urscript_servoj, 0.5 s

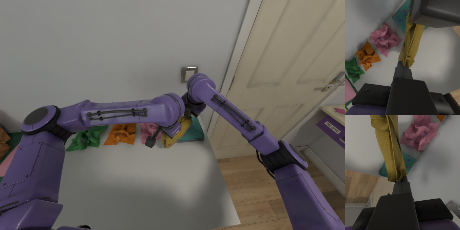R joints 71 18 123 94 -78 -128 -36, 560 -22 1026, 33 12 -94, 55 78 30, 4. L joints 93 32 98 118 -59 -126 90, 449 65 1027, 34 8 -94, -56 -78 -27, 4. Torso joints 739. Base. Head 6 46. Camera 131 8 1457, 69 7 -72, 10 -100 0
servoj([1.2385, 0.3123, 2.1526, 1.6381, -1.3606, -2.2290, -0.6332]) # right
rq_move(244) # right
servoj([1.6293, 0.5637, 1.7185, 2.0651, -1.0246, -2.1942, 1.5761]) # left
rq_move(243) # left
set_torso([0.739])
set_base([0.000, 0.000, 0.0000])
set_head([0.0997, 0.7987])

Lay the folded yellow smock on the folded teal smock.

servoj([1.2415, 0.2350, 2.1622, 1.5040, -1.5942, -2.0084, -1.1584]) # right
rq_move(255) # right
servoj([1.6744, 0.5077, 1.6548, 2.0314, -1.1687, -2.1433, 1.8822]) # left
rq_move(255) # left
set_torso([0.736])
set_base([0.000, 0.000, -0.0002])
